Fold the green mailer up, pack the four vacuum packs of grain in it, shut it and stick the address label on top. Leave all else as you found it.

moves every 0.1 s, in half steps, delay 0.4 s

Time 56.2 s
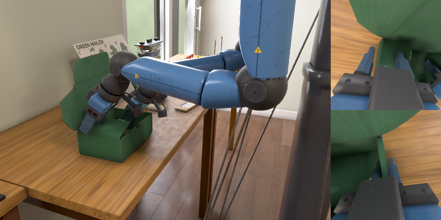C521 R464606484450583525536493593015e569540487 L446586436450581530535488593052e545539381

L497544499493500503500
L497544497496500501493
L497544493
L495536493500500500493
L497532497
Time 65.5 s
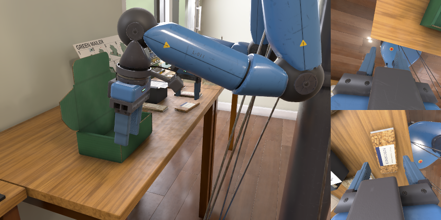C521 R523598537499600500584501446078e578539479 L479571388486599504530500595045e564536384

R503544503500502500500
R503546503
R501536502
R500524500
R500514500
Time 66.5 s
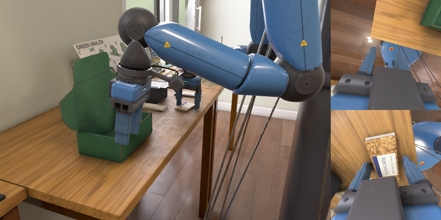C521 R524609538500600500584500446078e578539480 L479571388486599504530500595045e564536384

hold
hold
hold
hold
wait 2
R500478500
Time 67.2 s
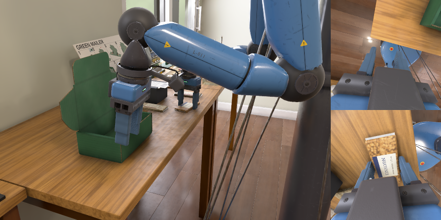C521 R524609538499600500584501445058e578539480 L479571388486599504530500595045e564536384

R495458493
R474450465499498498500
R450452433499496498500
R437456417498494501500
R436458413498494501500
R436460415498494501500
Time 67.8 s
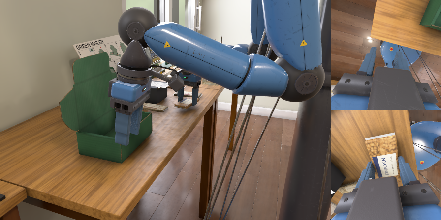C521 R523604537500600500584501446057e578539479 L479571388486599504530500595045e564536384

R436464413496492501500
R435468411496492501500
R433472412498494501500
R432476410498494501500
R434480407497492499500
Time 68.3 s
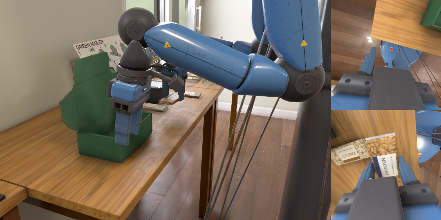C521 R506592514500600501587500450057e580539483 L479571388486599504530500595045e564536384

R434486407498492501500
R432490408500494500500
R432496408500494500500
R432500408498494501500
R432506410498494501500
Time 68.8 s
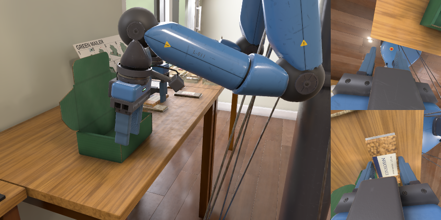C521 R488585489500600500590500457057e569540487 L479571388486599504530501595045e564536384

R436508415501494502500
R448510430501494502500
R464508449
R480504475
R493500492
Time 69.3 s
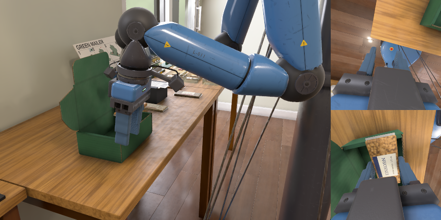C521 R470586465501600500593500462057e549537483 L479571388486599504530501595045e564536384

hold
hold
R500534500
R500572500
R500584500
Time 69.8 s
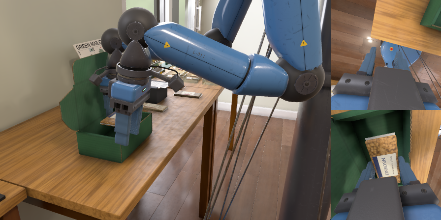C521 R463587456500600501593500464057e540534478 L479571388486599504530500595045e564536384

R498578501
R498554501
R500528500
R502514499
R502508499500500500515
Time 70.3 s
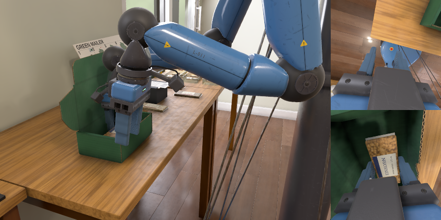C521 R463602456500600501593500464057e540533478 L479571388486599504530500595045e564536384

hold
hold
hold
R501500502
hold
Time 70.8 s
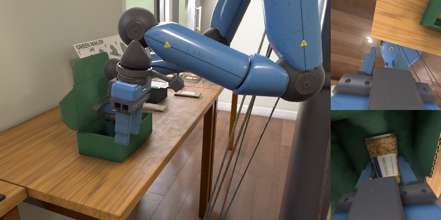C521 R463609456500600501593500464057e538533477 L479571388486599504530500595045e564536384

hold
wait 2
R500462500
R499426498
R499412498
R505416507500504500506
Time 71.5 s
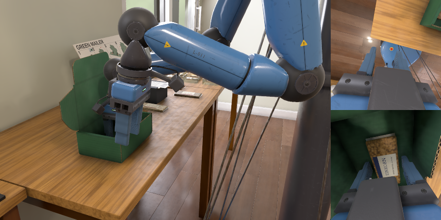C521 R463609456500600501593500464072e538533478 L479571388486599504530500595045e564536384

R523432545503522501500
R545452586503542503500
R556466605503552503500
R558472611505554502500
R558478611506552504500
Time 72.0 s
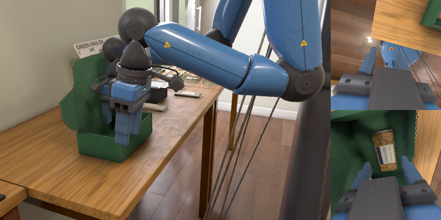C521 R464591456499600500593501463072e541534478 L479571388486599504530500595045e564536384

R558484609504552505500
R558490609503550503500 L499500498
R558494611503548503500
R558502611501546504500
R558508611501546502500
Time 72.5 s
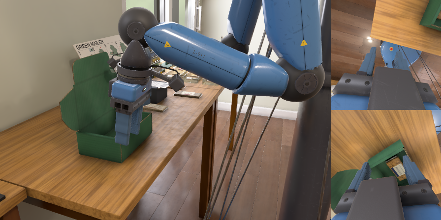C521 R477582483496600504567506426078e558539486 L479571388486599504530500595045e564536384

R558512611501544502500
R558516611501542502500
R558520609501538502500
R558524609498536501500
R555528608498534501500
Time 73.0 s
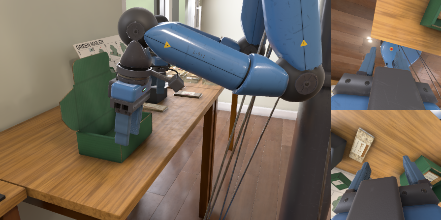C521 R493581513495600506528507404078e570540487 L479571388486599504530500595045e564536384

R555530608497530499500
R556530609497528499500
R556530609497526497500
R554532606497524497500
R550532601497520497500
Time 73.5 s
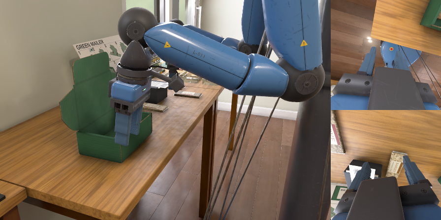C521 R508587542496600505493505400078e571540487 L479571388486599504530500595045e564536384

R542526585497516497500
R532516563499512496500
R517508534
R506502511
R503498501500500500500
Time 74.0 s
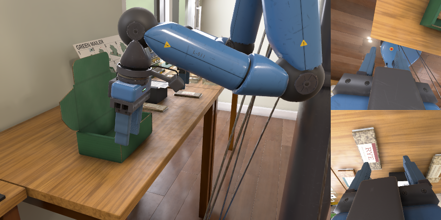C521 R522596571498600501470501404078e563538501 L479571388486599504530500595045e564536384

hold
R500504500
R503524501
R504542500
R504544500
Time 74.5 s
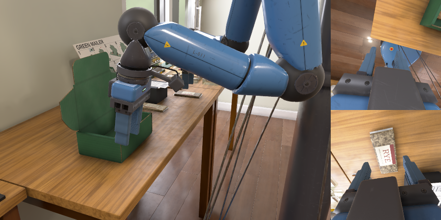C521 R527598579500600500465500406078e561537507 L479571388486599504530500595045e564536384

R502536499
R500524500
R500514500
R500508500
hold
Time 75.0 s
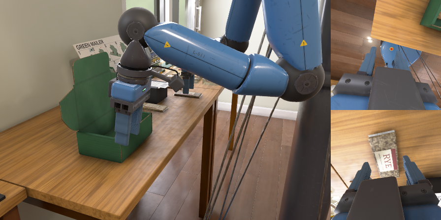C521 R528605579500600500465500406078e561537508 L479571388486599504530500595045e564536384

hold
R500498500500500500466
hold
hold
hold
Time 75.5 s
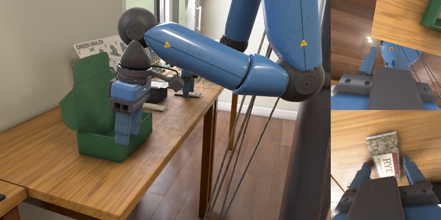C521 R527609579500600500465500406078e561537508 L479571388486599504530500595045e564536384

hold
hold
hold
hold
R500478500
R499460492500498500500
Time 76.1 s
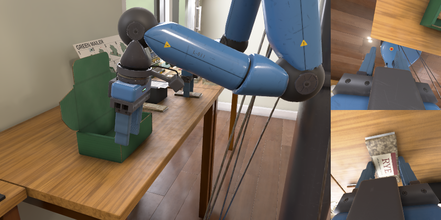C521 R527609579500600500465500406057e561537508 L479571388486599504530500595045e564536384

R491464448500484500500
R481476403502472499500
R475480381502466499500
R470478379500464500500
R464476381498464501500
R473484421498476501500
